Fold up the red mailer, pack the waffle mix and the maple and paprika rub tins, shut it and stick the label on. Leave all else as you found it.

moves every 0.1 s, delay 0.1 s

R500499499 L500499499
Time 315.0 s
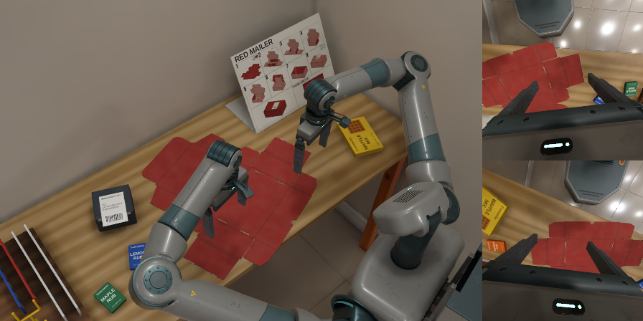C551 R556812507500600500437500422128e629760547 L492808447500600500437500422128e458753371

R500496499 L500497499
R500490499e499492500 L501490499e500492501
R501481499e499483500 L501481499e500484501
R501473499e498476500 L501472499e500476501
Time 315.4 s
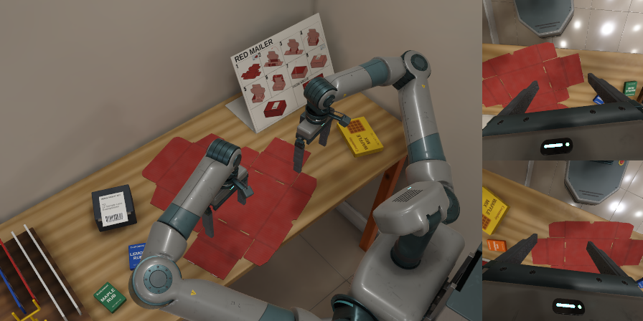C551 R556809507500600500437500422128e629757547 L492805447500600500437500422128e458750371

R501469498e498474500 L501469498e500474501
R501470499e498474500 L500470498e500474501
R500471499e498474500 L500472499e500475501
R500474499e498475500 L500474499e500476501
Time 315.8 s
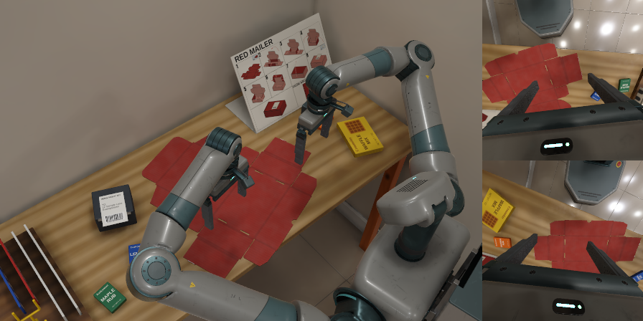C551 R556799507500600500437500422128e629747547 L492794447500600500437500422128e458741371

R500475499e498476500 L501475499e500477501
R501480498e499479501 L501480499e499479501
R501487498e499485501 L501488499e498486501
R501495499
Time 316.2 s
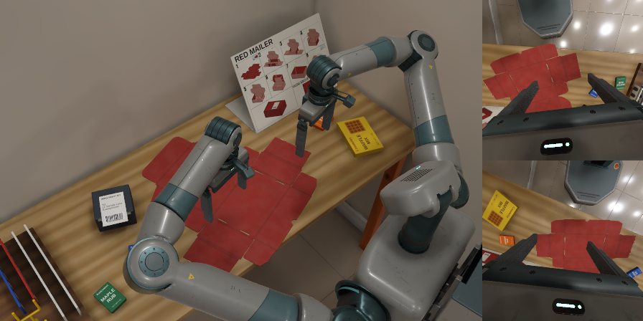C551 R556792507500600500437500422128e629739547 L492787447500600500437500422128e458733371

hold
hold
hold
hold
hold
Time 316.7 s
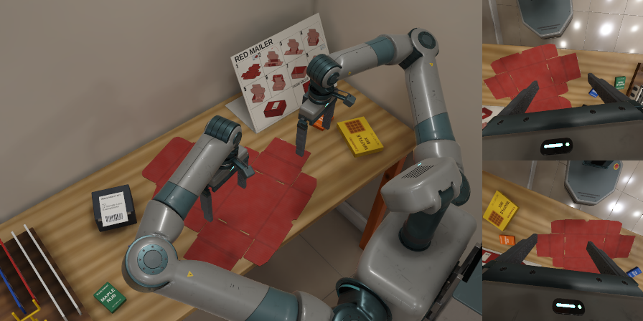C551 R556792507500600500437500422128e629739547 L492787447500600500437500422128e458732371

B502506491
B505517475
B509528457
B512536445
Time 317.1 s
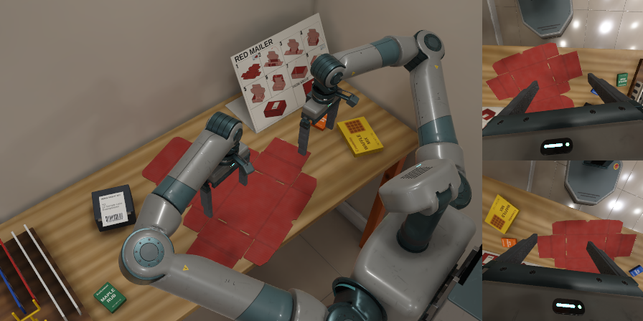C551 R559792507500600500432500427128e634739541 L491787452500600500432500427128e451732377

B514541439
B514540440
R501499499 B512535447
B509526460
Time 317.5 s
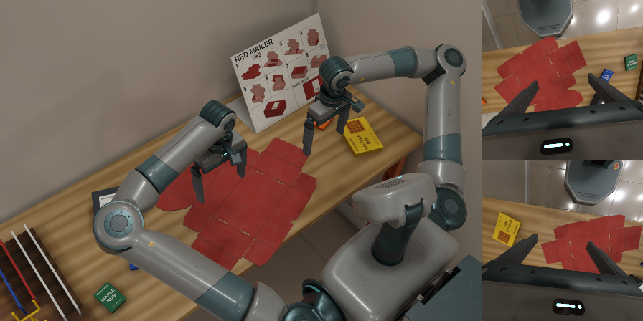C551 R564792504500600500420500440128e646739525 L488787462500600500420500440128e437732396

B505514477
hold
hold
hold
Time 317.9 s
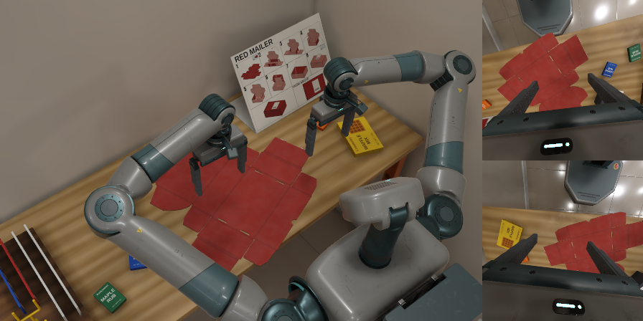C551 R567792504500600500418500443128e648739522 L488787465500600500418500443128e434732401

L500499499
hold
hold
hold
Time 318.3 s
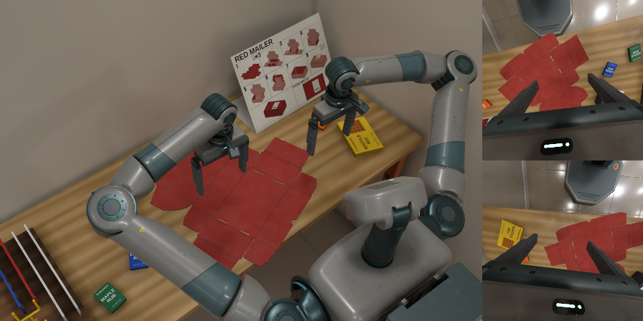C551 R567792504500600500418500443128e648739522 L488787465500600500418500443128e434732401

hold
hold
R496521506499494501460 L511524489501494499460
R492544513499489501460 L522549478502489499460
R489561518498485502460e498538510 L530567471502485498460
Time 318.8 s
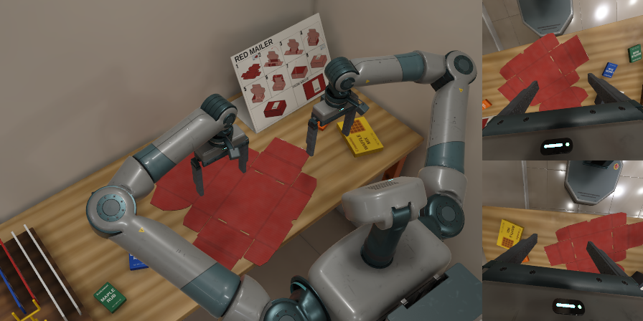C551 R566795505500600499420499440101e648743523 L490791463500600500420500440111e432735401

R488564519498484502462e497537509 L533570469502484498460
R489564519499483502500e497537508 L534570468502484498464
R490564518499483502500e496537507 L534570468502484497500
R490565518499484502500e494536506 L533570468502484497500
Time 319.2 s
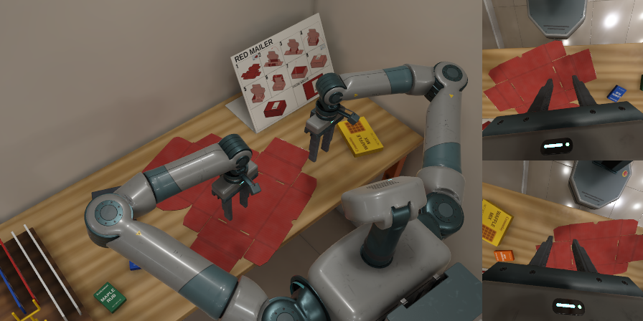C551 R562818512498600496433496426050e647756526 L502817453501600503433503426050e431746404

R489565518499485503500e494534504 L530570471502485497500
R491565513499489502500 L523568478501489498500
R495563508500493502500 L515565486501493499500
R497551502 L507552493e502541509
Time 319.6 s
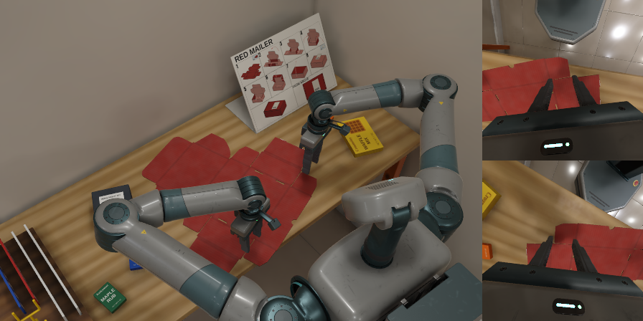C551 R559842518497600493447493416050e645768527 L511842444503600506446506416050e432763410

R499539499 L504539497
R498521496 L503522501
R497509494 L503509504
R497502493 L503502505
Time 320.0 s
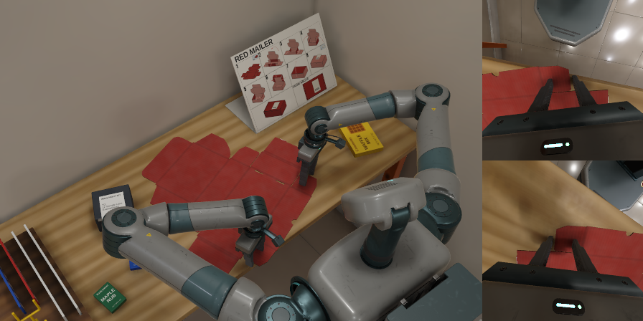C551 R558854518496600494448493415050e644773527 L513854443503600506448506415051e433770413

R496502492 L504502507
R496501493 L504502507501499498500
hold
R498501495
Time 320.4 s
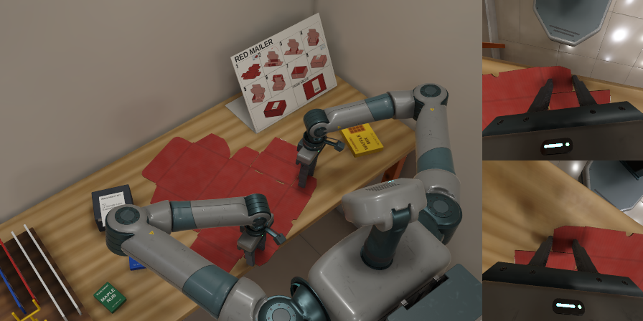C551 R557855517497600495448495415051e643773528 L514854444502600504448505415051e434770414

hold
hold
R499500489498502501500 L497501501502503499500
R499500481498505501500 L491500499502505499500
R500499471498509501500 L482500495502509499500
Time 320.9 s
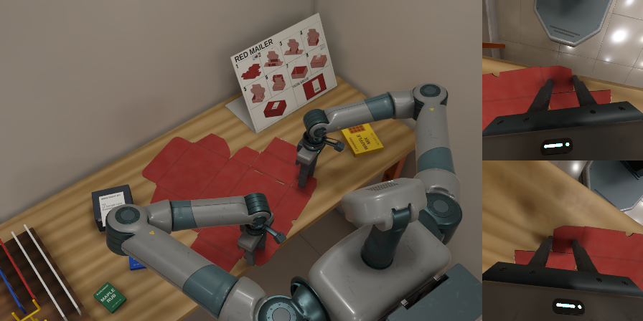C551 R557855516497600496447495415052e643773528 L513854444503600504447505415051e433770413

R499499462498512501500 L475500492502512499500
R498499456497514501500 L470500490503514499500e479494462
R497499453497514501500 L468500491502515499500
R496499451497515501500 L467500492502516499500
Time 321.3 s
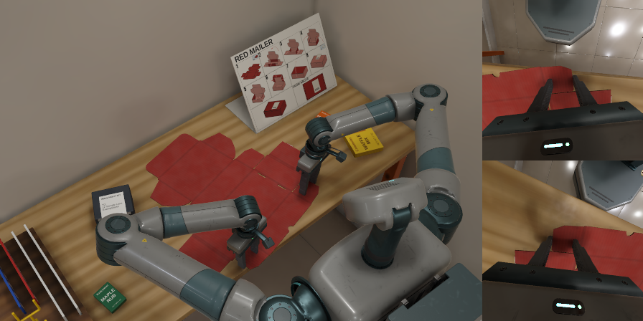C551 R558855506496600497435495424052e642774528 L505854441503600504436505424052e427768402

R495499452498515501500 L468500493502516499500
R494499455498514502500 L470500495502515499500
R493500460498512502500 L474500496502513499500
R494500468497510501500 L480500498502510498500
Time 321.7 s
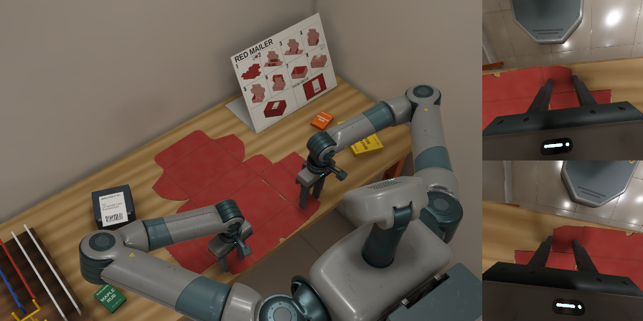C551 R558855492496600498423495437052e636776529 L493854437504600503423505437052e421766389

R495500476497507501500 L486501499502507498500
R496501484
hold
hold
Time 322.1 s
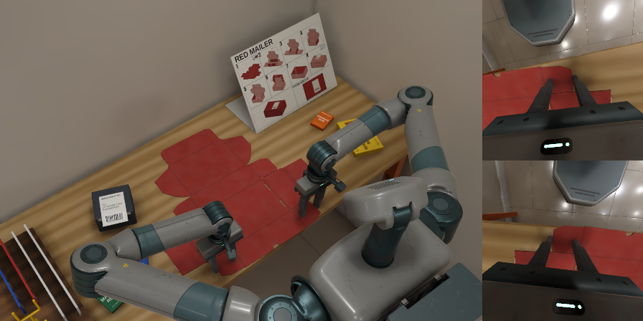C551 R558855486496600498418495443052e633777529 L489854436505600503418506442051e420766385

hold
R496496495498500502500e501497500 L501496502
R496490496498499502500e501492500 L504491503502500499500
R494482496 L507483504
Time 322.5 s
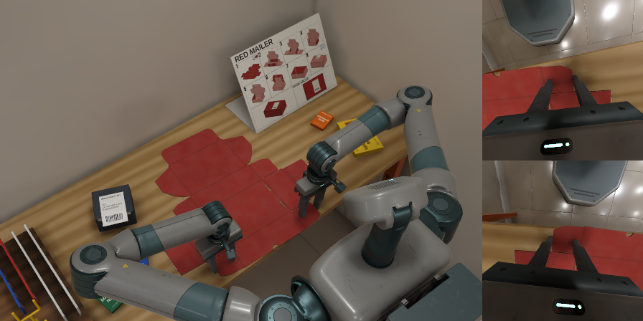C551 R557854485496600497418495442051e633776529 L488854437505600503418505442052e420766385

R493476494 L511476506
R490474491497500504500 L513473508503500497500
R489476490496500505500 L513475508504500495500
R498486497495500506500 L504486502505500494500e494495480
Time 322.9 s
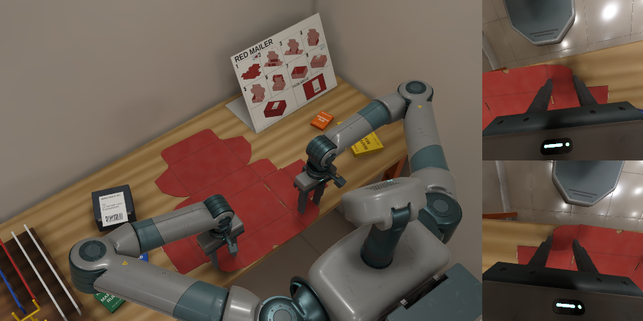C551 R555845484494600496419493442052e632771529 L490845438505600504419506442053e421760386

R508500505495500506500 L493500494505500493500
R513519508497500505500 L488519491
R511530506 L491529492
R502525500 L500525498
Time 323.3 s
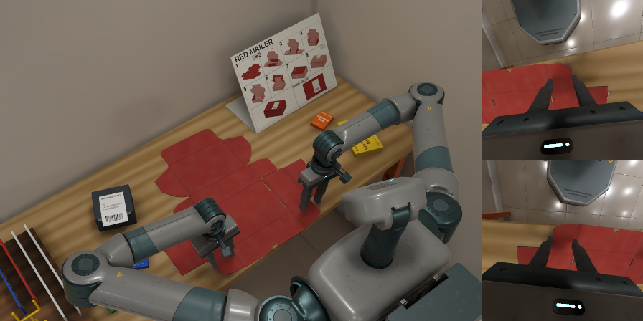C551 R558850486489599492419487442050e642775528 L488850436511599508419513442050e418765377

R494512496 L506511504
R491494494 L508494506500500501500
R493482493501500499500e483487503 L509482505
R490474491 L512474507500500501500
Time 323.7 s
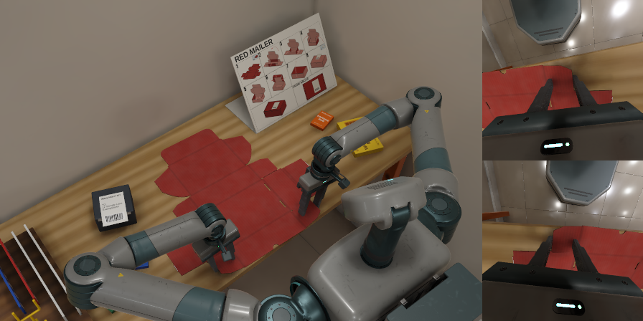C551 R557851485490599493419487443051e639775528 L489851437510599507419512442052e419765380

R485472487 L517472511
R477473483499500501500 L524473516501501499500e510480528
R471476478498500503500 L530476521502501497500
R465483474495500507500 L535483524505500493500
